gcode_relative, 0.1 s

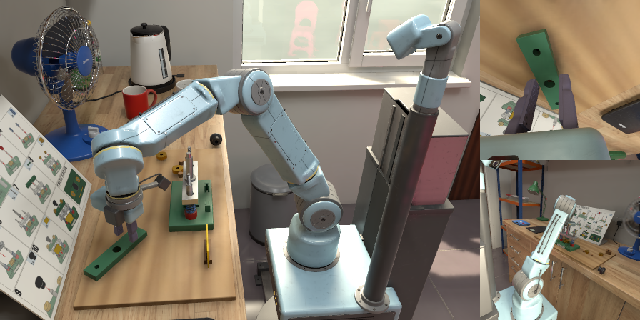R 520 228 59, 0 0 -100, -83 56 0, 28. Base. Camera 358 889 664, -8 -84 -54, -100 8 1

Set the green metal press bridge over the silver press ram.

G91 G1 X-0.3 Y-0.3 Z-4.5 A0.0 B0.0 C0.0 S44.2
